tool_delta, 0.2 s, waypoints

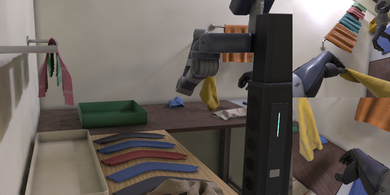R 622 325 2052, -46 88 -12, -56 -18 81, 40, tips 15 19 124, 21 74 126, 4 74 126, -13 75 122, -28 77 109. L 386 112 2012, 3 79 61, -60 50 -62, 0, tips 14 -44 125, 21 -56 127, 4 -47 126, -13 -47 121, -28 -49 109. Base. Camera 468, 0 19 98, 100 0 0

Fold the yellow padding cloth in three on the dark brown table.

R505508504500506500501t500500500i500500500m500500500r500500500l500500500 L502500497502500513500t502478492i499515495m501505497r500500500l500500500 B500501500
